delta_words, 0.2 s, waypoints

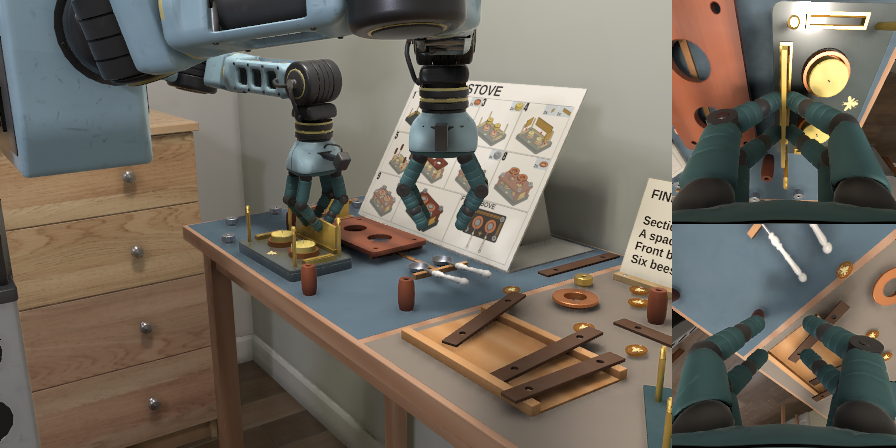R 129 235 861, 0 100 0, 98 0 -20, 33, tips 19 -25 131, 19 25 131, -19 24 131, -19 -24 131. L -42 299 1093, -2 100 5, -84 1 -54, 0, tips 19 7 130, 19 -7 130, -19 -7 131, -19 7 131. Base. Camera 1179, -1 27 96, 100 3 0

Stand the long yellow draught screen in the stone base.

R right 0 open 1t500500500i500501500m500500500r500500500 L left 1 down 2 tipnear 1 tipright 1t500489495i500518490m500519490r500481490 B500500500
